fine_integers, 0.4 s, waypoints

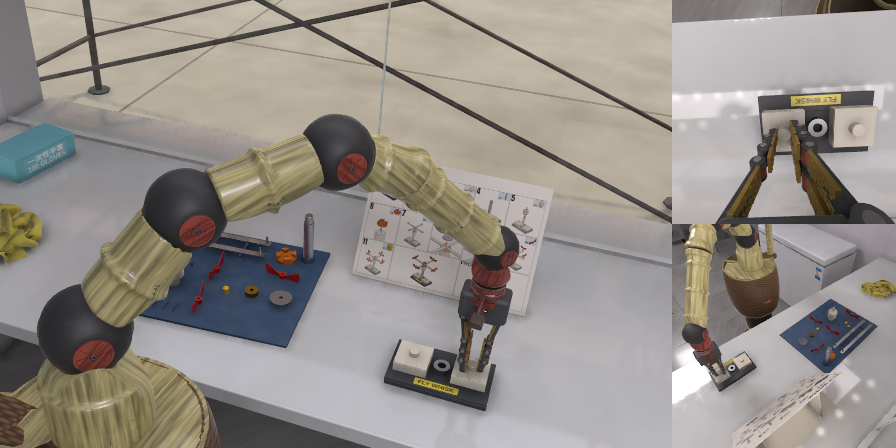R 548 -489 70, 0 0 -100, -4 100 0, 19. Base. Camera -560 -587 1094, 78 29 -55, 37 -93 4
54817,-48863,7038,576,-31370,36,1943,0,0,0

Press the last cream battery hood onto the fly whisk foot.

54743,-48860,6430,577,-31380,42,974,-3,-10,1
